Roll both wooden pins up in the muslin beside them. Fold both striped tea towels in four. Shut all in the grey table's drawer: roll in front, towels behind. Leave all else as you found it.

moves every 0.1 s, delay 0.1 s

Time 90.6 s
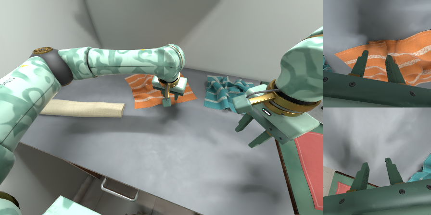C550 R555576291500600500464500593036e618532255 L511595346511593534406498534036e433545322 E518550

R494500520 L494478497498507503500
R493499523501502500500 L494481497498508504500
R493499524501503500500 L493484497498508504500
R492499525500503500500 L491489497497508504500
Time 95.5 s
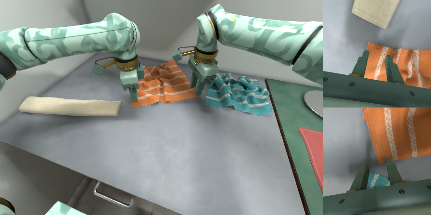C550 R533585345500600499475501597036e570525282 L476588337500600500480500598036e407535314 E518550

R497513510501498500500 L501508500500498500500
R499510506 L500508500
R500508502 L500507500
R500507500 L500507499
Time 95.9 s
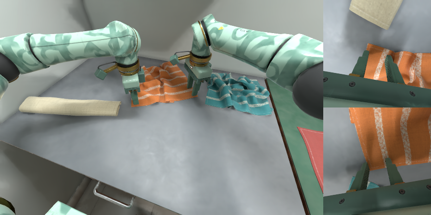C550 R532591349500600500471500596036e563530284 L476592337500600500478500597036e407537314 E518550

R500506499500500500500 L500507499
R500505499 L500505499
R500503500 L500503500
hold
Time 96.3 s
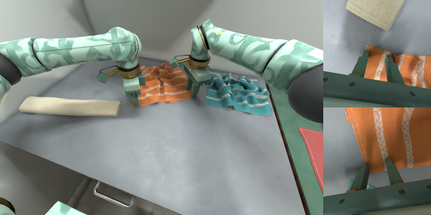C550 R532593349500600500471500596036e563531284 L476594338500600500478500597036e407539314 E518550

hold
R500502499500500500497 L500502500500500500497
hold
R500502500499500500497 L500502499500500500497
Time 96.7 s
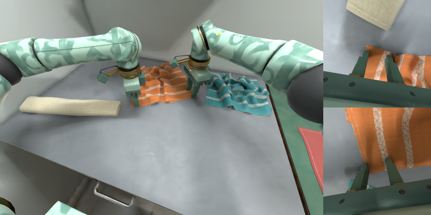C550 R532593350500600500471500596033e563531284 L476594338500600500478500597033e407539314 E518550

hold
R500502500500500500497 L500502500500500500497
R500502499
R500502499500500500497 L500502500500500500497
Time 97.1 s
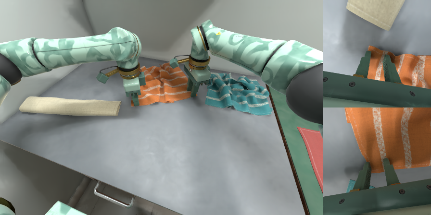C550 R532593350500600500471500596028e562532284 L476594338500600500478500597028e407539314 E518550

hold
R500502500499500500497 L499502500500500500497
hold
R500502499500500500497 L500502499500500500497
